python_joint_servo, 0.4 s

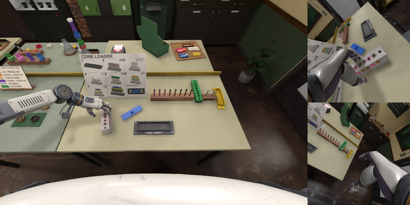R joints -45 65 96 136 97 -102 22, 279 -431 456, 0 0 -100, 100 0 0, 96, tips 15 -12 123, 23 106 124, 6 106 125, -10 40 66, -21 39 59. L joints 60 63 -92 86 122 -43 -79, 488 299 72, 2 -3 -100, -23 97 -3, 67, tips 15 -6 124, 24 -89 125, 6 -87 124, -10 -40 66, -22 -39 59. Torso joints 784. Base. Head 0 55. Camera 119 -2 707, 57 0 -82, 0 -100 0
right.servo_j([-0.778, 1.130, 1.670, 2.379, 1.697, -1.776, 0.378])
right.gripper.move(0.096)
right.move_thumb(0.015, -0.012, 0.123)
right.move_index(0.023, 0.106, 0.124)
right.move_middle(0.006, 0.106, 0.125)
right.move_ring(-0.010, 0.040, 0.066)
right.move_little(-0.021, 0.039, 0.059)
left.servo_j([1.052, 1.097, -1.605, 1.501, 2.131, -0.745, -1.377])
left.gripper.move(0.067)
left.move_thumb(0.015, -0.006, 0.124)
left.move_index(0.024, -0.089, 0.125)
left.move_middle(0.006, -0.087, 0.124)
left.move_ring(-0.010, -0.040, 0.066)
left.move_little(-0.022, -0.039, 0.059)
torso.move(0.784)
base.move(0.000, 0.000, 0.000)
head.move(0.002, 0.961)

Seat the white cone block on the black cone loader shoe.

right.servo_j([-0.777, 1.130, 1.674, 2.377, 1.700, -1.779, 0.377])
right.move_little(-0.020, 0.038, 0.060)
left.servo_j([1.098, 1.115, -1.625, 1.556, 2.059, -0.763, -1.279])
left.move_index(0.024, -0.087, 0.125)
left.move_middle(0.006, -0.087, 0.126)
left.move_ring(-0.010, -0.040, 0.067)
left.move_little(-0.021, -0.038, 0.060)
head.move(0.001, 0.960)
